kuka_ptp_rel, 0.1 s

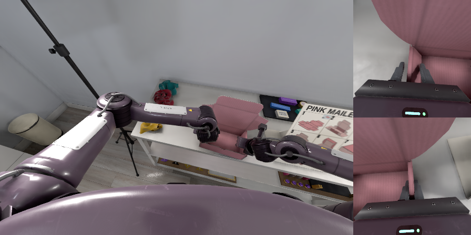R joints 81 92 -120 132 -29 -48 -57, 383 -354 25, 52 -18 -84, -32 -95 1, 10. L joints 74 -4 -99 88 -66 -48 -25, 448 -160 41, 54 -20 -82, -32 -95 2, 41. Torso joints 691. Base. Head 0 54. Camera 125 -4 612, 58 0 -81, 0 -100 0

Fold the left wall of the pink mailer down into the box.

R: PTP_REL {A1 -0.01, A2 0.05, A3 -0.01, A4 0.00, A5 0.06, A6 0.03, A7 -0.07}
R: GRIP(8.2)
L: GRIP(40.5)
